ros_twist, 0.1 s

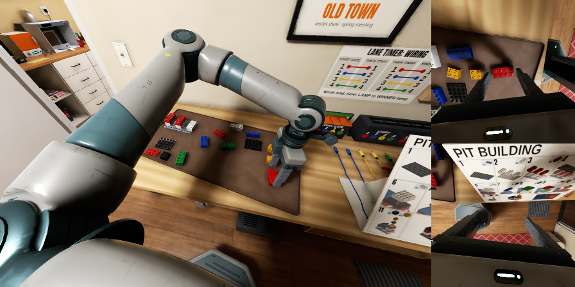R 415 -438 253, 0 0 -100, 0 -100 0, 128. L 482 -56 45, 0 0 -100, -96 -28 0, 75. Base. Head 23 46. Camera 129 29 500, 64 28 -72, 39 -92 0

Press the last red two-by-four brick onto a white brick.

right_twist: {linear: {x: 0.000, y: 0.000, z: 0.000}, angular: {x: 0.00, y: 0.00, z: 0.00}}
right_gripper: {position: 0.128}
left_twist: {linear: {x: -0.001, y: -0.002, z: -0.051}, angular: {x: 0.00, y: 0.00, z: 0.00}}
left_gripper: {position: 0.075}
cmd_vel: {linear: {x: 0.000, y: 0.000}, angular: {z: 0.00}}
head: {pan: 0.00, tilt: 0.00}
